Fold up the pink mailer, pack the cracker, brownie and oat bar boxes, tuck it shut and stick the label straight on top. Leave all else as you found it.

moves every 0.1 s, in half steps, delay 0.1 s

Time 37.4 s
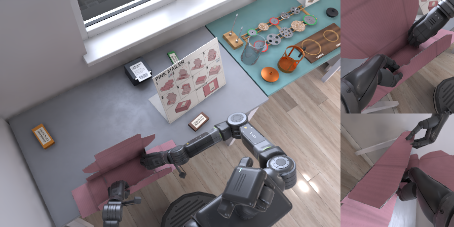C564 R490856354471583547413497451000t512547620i516559625m503558625r488558620l465557610e593806380 L466847315525597509528502404000t521455621i522444625m504447623r488451620l472446609e461797209

Li498521489m501506497
R504510502t504523487i500478490l502498499
Li500520490r501504498
R502512499501508497500 L503506501i498522489m500505498
R495514496501520497500 L503506498
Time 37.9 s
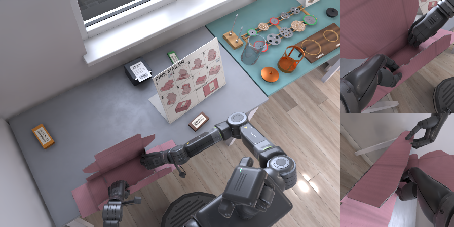C564 R490856354471583547413497451000t513547620i519559626m503558625r488558620l472556609e594805380 L466847315525596509528502404000t520455621i521443625m505446623r488450620l472446609e461797209

R490514494502528499500 L504506495i500520491r500503498
R489514493502532499500 L504506495i499521490
R488514495503534498500t504523487i501478490m501490495r500499500l500498499 L505506497i497523489
R488514495503534498500 L507506496i495524488
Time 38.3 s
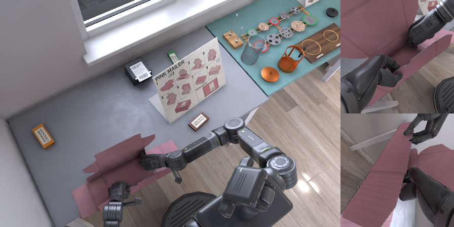C564 R488856353479582553406497466000t512547620i519559625m503558625r488558620l472556609e590811374 L466847314524597509528502404000t521456621i525443625m505447623r488450620l472446609e461796209

R488514495503532498500 Li499522489
R488518495502532499500t506525486i497481492m501492496r500498500l501498500 L503508498i500520490m500506497
R498518504502524499500 L510508506497498499500
R514516520 L527508519497496499500
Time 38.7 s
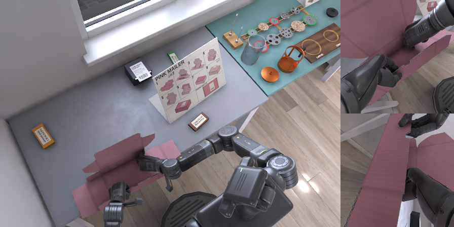C564 R486856353491580559401497488000t513544621i523556624m503556624r488557621l472556609e583816367 L467847314524597509528502404000t519455621i520443625m505446624r488450620l472446609e461796208

R532514534499500498500i500481491m501492496r500497499 L543508530i498522489
R543514544e545492534 L553508538499496498500
R545516545496498498500e546490531 L551506539499496498500
R545522545497498495500t504528485i492485493 L548506539500496500500
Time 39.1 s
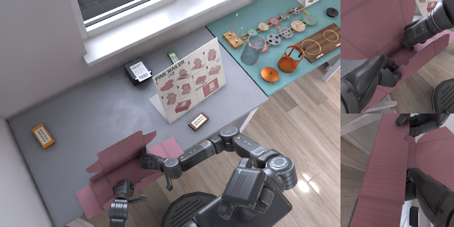C564 R489855357492579560400496491000t516544621i528555624m504557624r488558621l473557610e587815369 L472847318524597509531501405000t519455621i521443625m505447623r488451619l472446609e463804212

R545522545498496497500 L547504537500496500500t497477488i499521490r501502499
R544520546500496496500 L547504537500496500500
R544516546t506527486i497482492 L548504537497496499500
R544516546498498497500 L548504537497496499500i497523489r500501500
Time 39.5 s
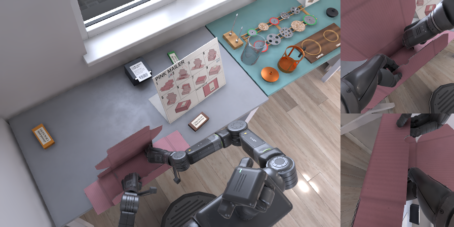C564 R497856364490580560401497488000t513545621i521556625m504557624r488558621l471558610e596813374 L481847325524597511534502406000t520455621i522443625m505447623r489451619l472446609e467814220

R535514540 L539504530
R522512524497500499500i503480491m501491496l504496499 L525506518
hold
L505506501499500498500
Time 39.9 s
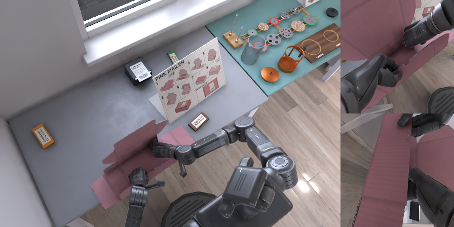C564 R503856370489580560401498486000t512545621i519556625m504557624r488558621l470558610e603811378 L487847330523597510536502407000t520455621i522443625m505447623r489450620l472446609e470821228

R507520503i495484492l500496499
hold
R507522503
R506522506 Lt497482491i498517492m500504498
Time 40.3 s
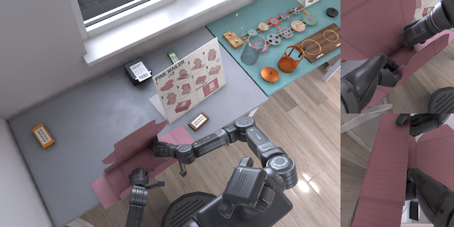C564 R502855370489580560401497486000t514544622i523556625m504557624r488558621l473557610e603811378 L487847330523597511536502407000t520455621i522443625m505447623r489450620l472446609e470821228

R504524507 Lt499494498i499506498m500501500r500501500
R505524509 Lt500501500i500499500m500499500r500499500l500499500
R505524509 Lt500501500i501499500m500499500r500498500l500498500
Lt500502500i501498500m500498500r500498500l500497500
